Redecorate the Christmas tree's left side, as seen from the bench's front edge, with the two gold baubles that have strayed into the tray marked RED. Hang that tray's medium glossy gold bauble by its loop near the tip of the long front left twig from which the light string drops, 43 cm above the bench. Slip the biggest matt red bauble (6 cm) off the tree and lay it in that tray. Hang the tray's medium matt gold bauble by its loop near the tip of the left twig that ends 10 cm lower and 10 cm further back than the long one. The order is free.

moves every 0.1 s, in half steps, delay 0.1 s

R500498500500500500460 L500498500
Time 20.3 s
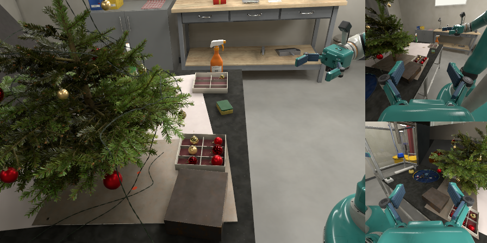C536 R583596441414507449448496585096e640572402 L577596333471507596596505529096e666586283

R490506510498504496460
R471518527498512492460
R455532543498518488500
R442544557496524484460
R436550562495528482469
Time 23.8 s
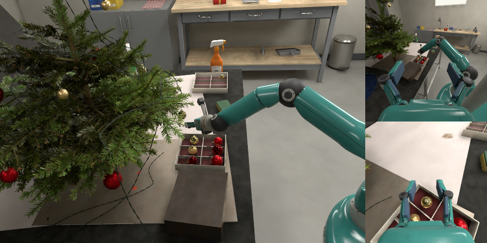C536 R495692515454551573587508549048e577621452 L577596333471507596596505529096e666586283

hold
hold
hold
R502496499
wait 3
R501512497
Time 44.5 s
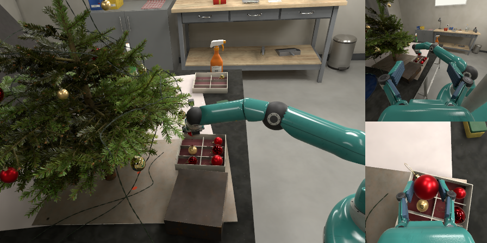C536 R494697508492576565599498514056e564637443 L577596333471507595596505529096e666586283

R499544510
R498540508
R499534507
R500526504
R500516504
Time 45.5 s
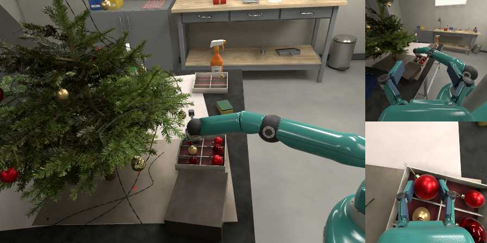C536 R494711510492576565599498514056e562650443 L577596333471507595596505529096e666586283

hold
hold
hold
hold
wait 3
R501490497
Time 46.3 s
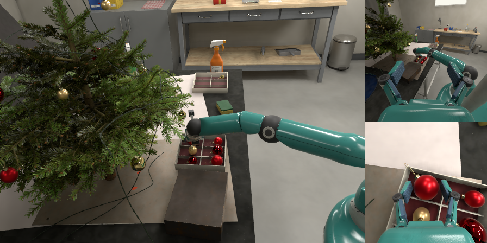C536 R494711510492576565599498514066e562650443 L577597333471507595596505529096e666586283

R502480492
R501466486
R502456478
R502452474503502501500
R503450471506506503500
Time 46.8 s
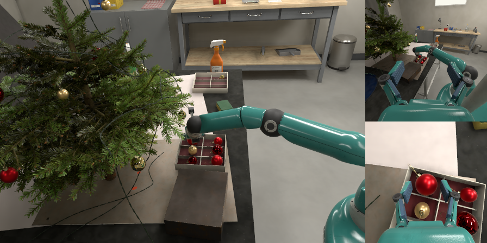C536 R494704507492575565599498514066e563639443 L577596333471507596596505529096e666586283

R499460464512512505500
R494472455519518506500
R490486444524522507500
R489492433529526507500
R490496432526526506500
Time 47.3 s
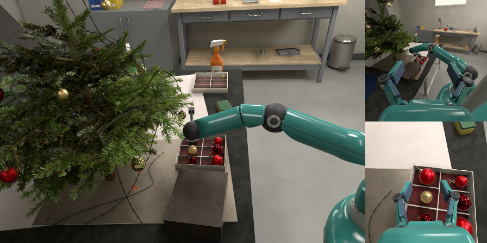C536 R493696495499563577600503499066e559637433 L577597333471507595596505529096e666586283

R492496443522520506500
R497496465514512504500
R501496486507506501500
R503498496
hold
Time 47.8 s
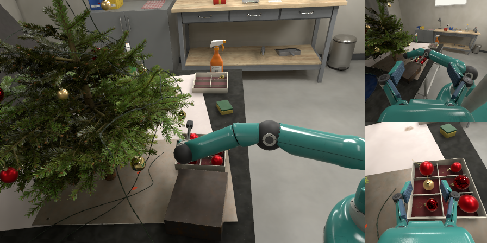C536 R491696484508552585599507487066e555643425 L577596333471507595596505529096e666586283

R500498500
hold
R500498500500500500482
R502508504
R504520511
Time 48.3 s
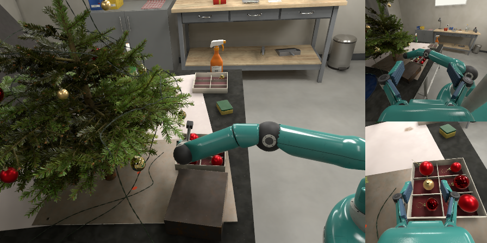C536 R491696484508552585599507487066e555643425 L577597333471507595596505529096e666586283

R505532518
R504540520
R504540520
R505538518
R504532516
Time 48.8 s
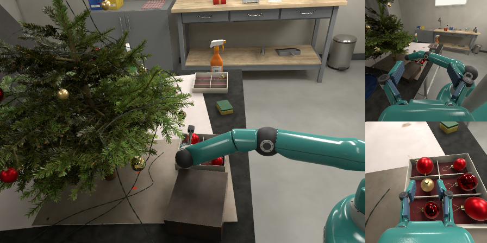C536 R492705488508552585599507486048e554650427 L577597333471507595596505529096e666586283

R503526514
R502522512
R502516508
R503508505
R501502502
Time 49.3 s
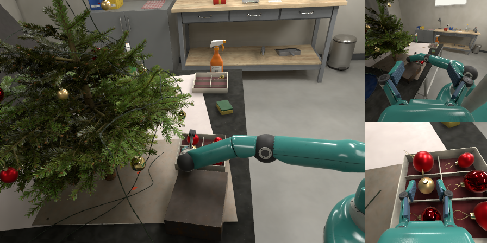C536 R493713492508552585599507487048e555658428 L577597333471507595596505529096e666586283

hold
hold
R500498500500500500487
hold
hold
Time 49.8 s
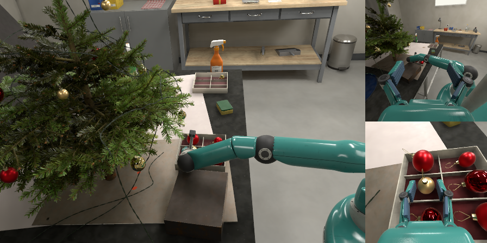C536 R493713492508552585599507487046e555659428 L577597333471507595596505529096e666586283

hold
hold
hold
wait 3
R499486498
R496470493
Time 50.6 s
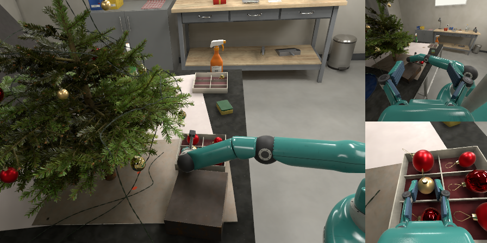C536 R493713492508552585599507487039e555659428 L577597333471507595596505529096e666586283

R494456489
R491448487
R483448486500492500500
R479450486501484497500
R474460482502474495500
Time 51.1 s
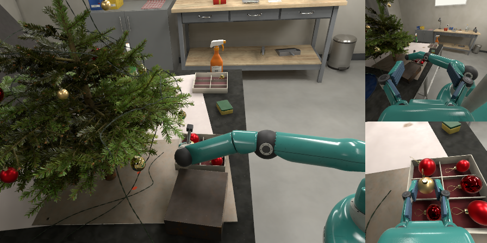C536 R489701489504552586599507491039e555648427 L577597333471507596596505529096e666586283

R470472475500464496500
R470480466497458495500
R473486458493458495500
R473490446491458496500
R471494438488458495500
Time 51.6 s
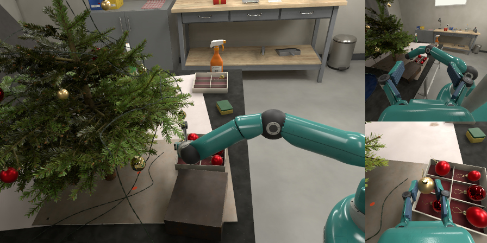C536 R482696480477554581597502525039e559629429 L577597333471507596596505529096e666586283

R469496430485460494500
R466496425484460495500
R465496419484460495500
R465496414482462496500
R467494411482462496500
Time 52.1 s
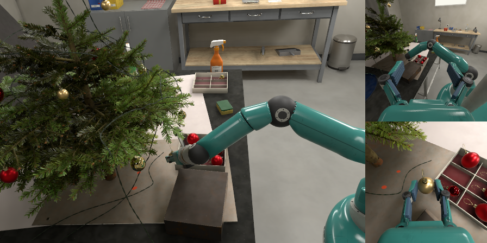C536 R474695462455564562582503557039e562621427 L577597333471507596596505529096e666586283

R474494410482460496500
R480492409482460496500
R484492408480460497500
R487490409481460499500
R491490412481460503500
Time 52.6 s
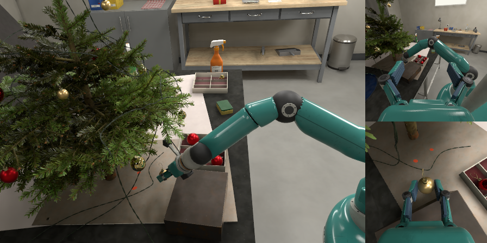C536 R467694437440574531557512581039e564615424 L577596333471507596596505529096e666586283

R492490413481460508500
R490486419482462510500
R482480425484464516500
R474476435486468524500
R463472445488474532500
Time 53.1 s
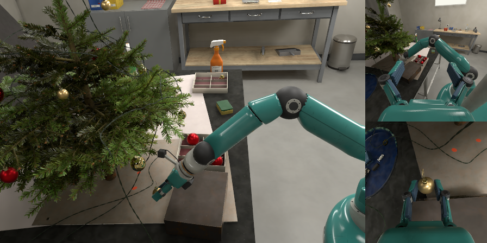C536 R462690412428569493520531593039e566612424 L577596333471507596596505529096e666586283

R456466456491478537500
R451458465497484540500
R449452473501490543500
R449444473501494543500
R455440472501496543500
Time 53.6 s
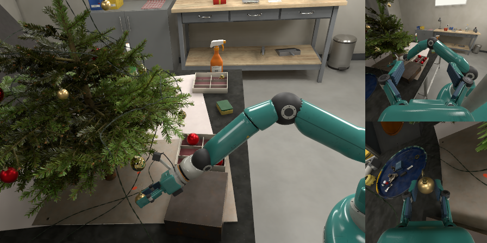C536 R450679401411539477492537593039e562618422 L577597333471507595596505529096e666586283

R463432470503496544500
R470428466504498545500
R475426463504500541500
R478428464504500537500
R479432466504500528500
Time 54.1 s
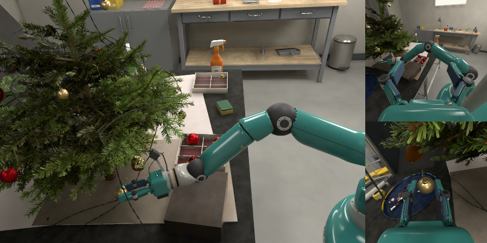C536 R441663393403506476479529593039e559622417 L577597333471507595596505529096e666586283

R480440468502500517500
R482450471500500509500
R484464479
R488476486
hold
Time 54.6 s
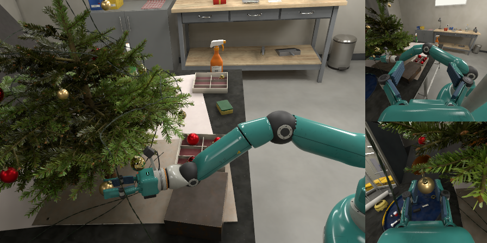C536 R435648385403491476475524594039e557624410 L577597333471507595596505529096e666586283

hold
R503496501
hold
hold
R500498500
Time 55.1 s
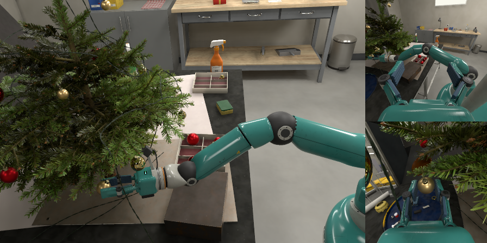C536 R435647384403492476475524594039e557624410 L577597333471507595596505529096e666586283

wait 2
R499498503
R498498508
R494500515
R493500517
R493500517
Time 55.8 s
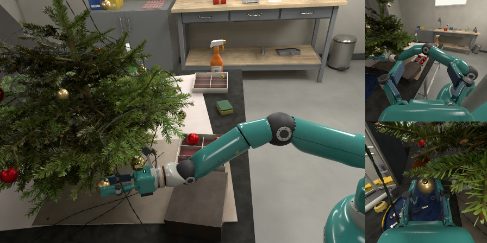C536 R434647387403492476475524594039e556625411 L577597333471507595596505529096e666586283

R492498518
R492500518
R492502518
R492502518
R491502516
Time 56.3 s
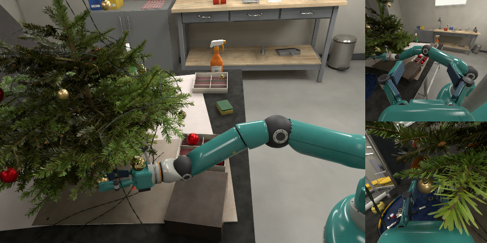C536 R431648391403492476475524594039e555628412 L577597333471507595596505529096e666586283

R492500515
R495498512
R498498508
hold
hold
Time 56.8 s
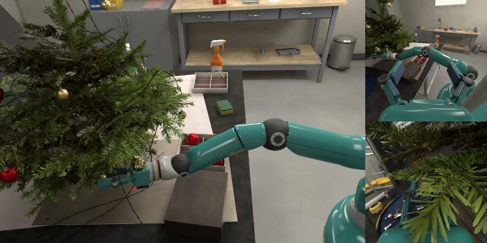C536 R430649395403492476475524594039e554631413 L577597333471507595596505529096e666586283

R502496499500500500521
hold
hold
hold
hold
hold
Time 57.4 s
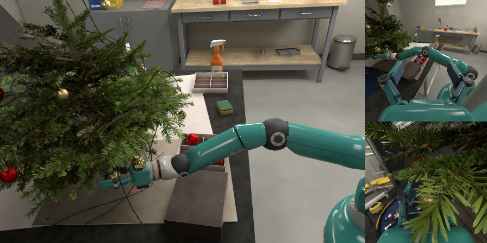C536 R430649394403492476474524594059e554631413 L577597333471507595596505529096e666586283

hold
hold
hold
hold
hold
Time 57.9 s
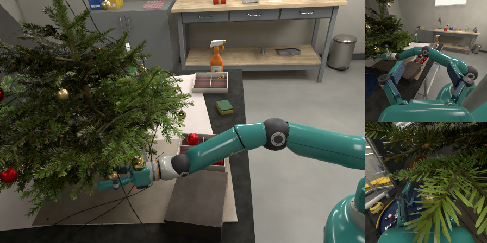C536 R430649394403492476474524594059e554631413 L577597333471507596596505529096e666586283

R502504504
R506510503
R514520504
R518528504
R524538503
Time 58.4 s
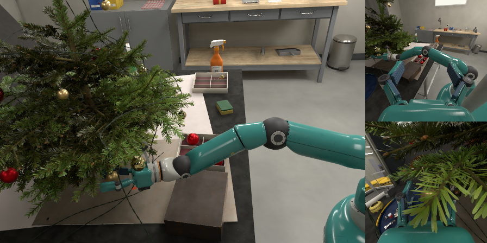C536 R431651395403492476475523594059e555631414 L577597333471507596596505529096e666586283

R530544502
R542542507
R555536509
R568530513
R577524515
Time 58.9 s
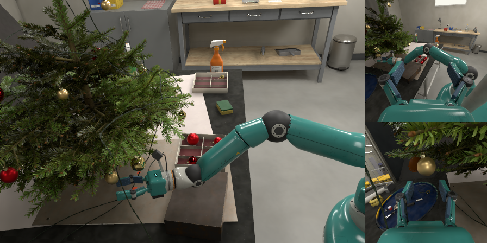C536 R441663396403492476475524594060e557627419 L577597333471507596596505528096e666586283

R570518516
R557512512
R538506507
hold
R504498498
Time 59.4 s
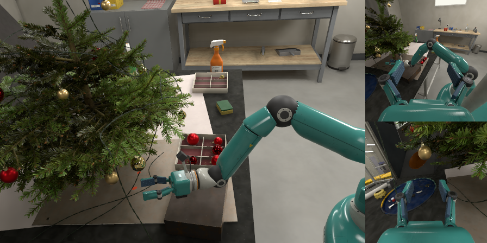C536 R458668400403492476475524594060e562620426 L577596333471507596596505528096e666586283

hold
hold
hold
hold
hold
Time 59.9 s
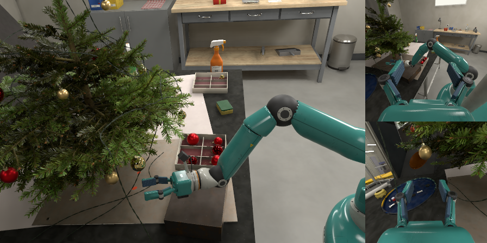C536 R458668400403492476475524594060e562620426 L577596333471507595596505529096e666586283

hold
hold
hold
hold
hold
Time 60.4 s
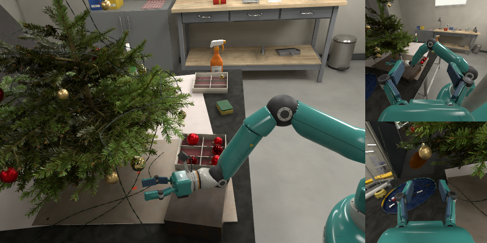C536 R458668400403492476475524594060e562620426 L577597333471507595596505529096e666586283

done
